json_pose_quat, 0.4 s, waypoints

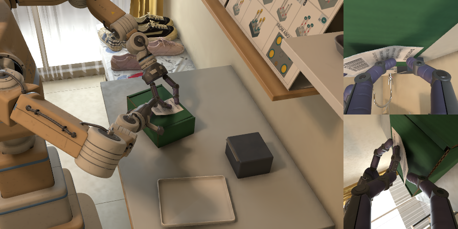R 447 -144 963, 59 70 -40, -48 -10 -87, 16, tips 0 -15 146, 0 18 147. L 531 -107 940, 31 -67 -68, 92 38 5, 16, tips 0 18 147, 0 -15 147. Base. Camera 93 -1188 1873, 29 71 -65, 93 -36 2
{"right": {"position": [0.447, -0.144, 0.963], "rotation": [0.538, -0.732, 0.404, -0.108], "gripper": 0.016, "thumb": [0.000, -0.015, 0.146], "index": [0.000, 0.018, 0.147]}, "left": {"position": [0.531, -0.107, 0.940], "rotation": [0.344, 0.518, 0.756, -0.205], "gripper": 0.016, "thumb": [0.000, 0.018, 0.147], "index": [0.000, -0.015, 0.147]}, "base": [0.000, 0.000, 0.000]}

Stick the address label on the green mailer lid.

{"right": {"position": [0.445, -0.144, 0.963], "rotation": [0.538, -0.729, 0.409, -0.110], "gripper": 0.015, "thumb": [0.000, -0.016, 0.146], "index": [0.000, 0.015, 0.146]}, "left": {"position": [0.527, -0.105, 0.928], "rotation": [0.334, 0.520, 0.759, -0.204], "gripper": 0.001, "thumb": [0.000, 0.013, 0.146]}}
